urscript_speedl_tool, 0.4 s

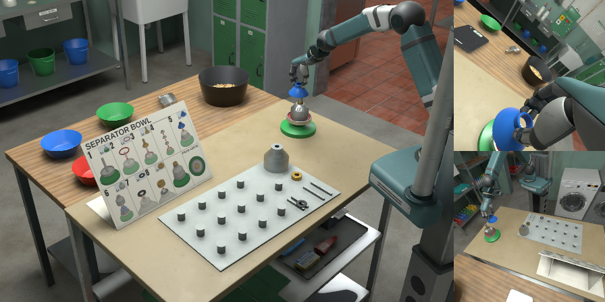R 276 909 1837, 1 100 0, -56 1 83, 24, tips 16 26 124, 24 65 126, 7 66 125. Base. Camera 1158, 0 55 83, 100 0 0

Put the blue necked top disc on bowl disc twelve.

speedl(in_tool([-0.115, 0.101, 0.051, 0.00, -0.01, 0.16]), a=5)
rq_move(231)
set_thumb([0.000, 0.000, 0.000])
set_index([0.000, 0.000, 0.000])
set_middle([0.000, 0.000, 0.000])
set_base([0.000, 0.000, 0.000])
